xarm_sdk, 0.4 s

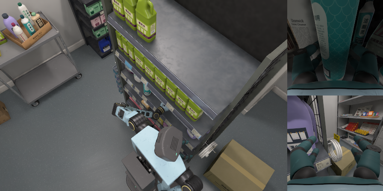R 290 -56 106, 86 -51 0, -51 -86 1, 90, tips 19 -53 131, 19 53 131, -19 53 131, -19 -53 131. L 492 320 99, 100 6 -1, 6 -100 1, 54, tips 19 34 130, 19 -36 131, -19 -36 131, -19 34 130. Base. Camera -169 -183 1655, 28 39 -88, 78 -62 -3
right.set_servo_cartesian([290.1, -56.2, 106.1, 105.5, -89.5, 44.1])
right.set_gripper_position(683)
right.move_thumb(18.6, -53.1, 131.0)
right.move_index(18.6, 52.8, 131.1)
right.move_middle(-18.6, 53.0, 131.3)
right.move_ring(-18.6, -53.0, 131.1)
left.set_servo_cartesian([492.0, 319.9, 99.4, 137.4, -89.5, 46.0])
left.set_gripper_position(414)
left.move_thumb(18.8, 34.5, 130.1)
left.move_index(18.6, -36.1, 131.0)
left.move_middle(-18.6, -36.1, 131.0)
left.move_ring(-18.6, 34.3, 130.5)
base.move(0.0, 0.0, 0.0)

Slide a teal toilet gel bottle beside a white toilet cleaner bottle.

right.set_servo_cartesian([289.7, -56.3, 106.2, 103.2, -89.5, 46.4])
right.set_gripper_position(680)
right.move_thumb(18.6, -52.4, 131.0)
right.move_index(18.6, 52.6, 131.4)
right.move_middle(-18.6, 53.2, 130.8)
right.move_ring(-18.6, -52.7, 131.1)
left.set_servo_cartesian([469.3, 403.7, 100.8, 128.6, -89.6, 63.0])
left.set_gripper_position(300)
left.move_thumb(18.8, 12.1, 124.9)
left.move_index(18.6, 0.1, 120.0)
left.move_middle(-18.6, -0.9, 120.1)
left.move_ring(-18.6, 1.0, 120.1)
base.move(0.0, -0.2, 0.0)
